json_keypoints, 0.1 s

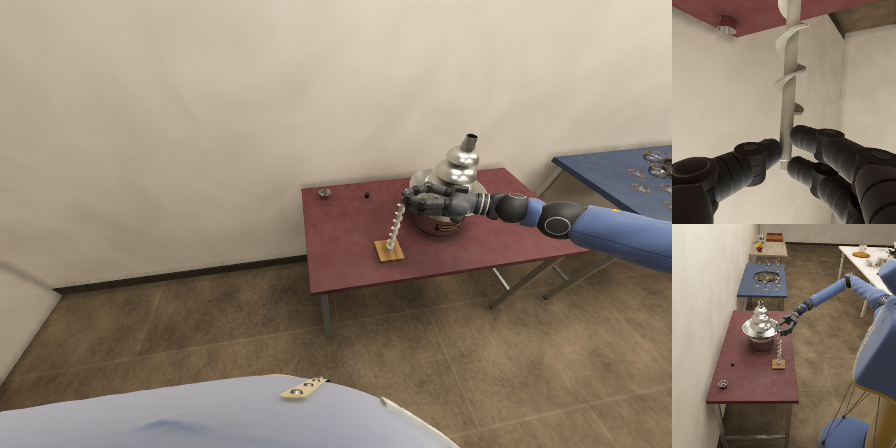R 703 -52 311, 14 97 -17, -99 15 0, 4, tips 0 -13 176, 15 14 178, -15 14 177. Base. Camera 131 15 767, 64 19 -74, 28 -96 -1
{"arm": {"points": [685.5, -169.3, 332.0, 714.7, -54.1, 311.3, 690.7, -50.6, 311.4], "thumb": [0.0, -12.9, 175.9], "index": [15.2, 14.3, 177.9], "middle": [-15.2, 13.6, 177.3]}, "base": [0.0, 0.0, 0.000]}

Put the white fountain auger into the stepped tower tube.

{"arm": {"points": [685.5, -169.3, 332.1, 712.6, -53.8, 311.4, 692.8, -50.9, 311.5], "thumb": [0.0, 2.6, 168.6], "index": [15.2, 1.8, 173.3], "middle": [-15.2, 1.2, 172.8]}, "base": [0.1, 0.0, 0.000]}
